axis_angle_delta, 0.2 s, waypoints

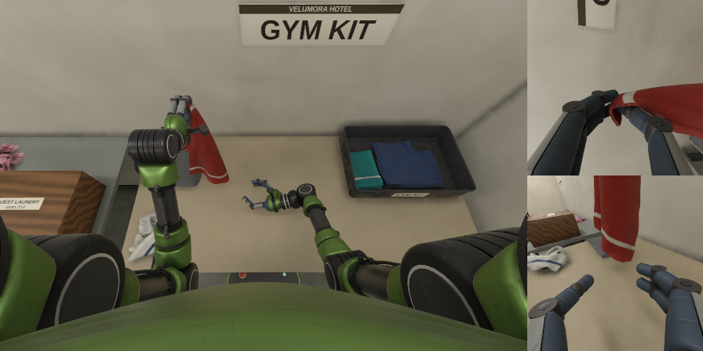R 447 53 154, 48 83 -29, 86 -50 0, 59, tips 0 -39 145, 12 37 146, -12 37 147. L 566 226 538, 99 -1 -12, -12 0 -99, 0, tips 0 7 145, 12 -4 146, -12 -5 147. Base. Head 0 64. Camera 95 1 1028, 44 0 -90, 0 -100 0

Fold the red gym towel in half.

right position: -0.1 -4.2 -0.2; rotation: 0.12 -0.10 -0.99 6.8; gripper: 5.9; thumb: 0.0 0.0 0.0; index: 0.0 0.0 0.0; middle: 0.0 0.0 0.0
left position: 3.2 -5.1 -0.2; rotation: 0.01 -0.13 0.99 11.7; gripper: 0.0; thumb: 0.0 -3.1 -2.0; index: 0.0 2.4 -1.4; middle: 0.0 2.7 -1.5
base: 0.0 0.0 0.0
